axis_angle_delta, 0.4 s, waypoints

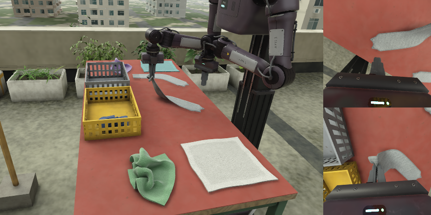R 421 -174 938, 0 0 -100, -100 5 0, 3. L 186 -28 940, 0 -1 -100, 47 -88 0, 0. Base. Camera 723 1012 1391, -26 -85 -47, -96 27 5

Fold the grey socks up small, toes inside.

right position: 0.0 0.0 0.0; gripper: 0.0
left position: 0.0 0.0 -0.1
base: 0.0 0.0 0.0
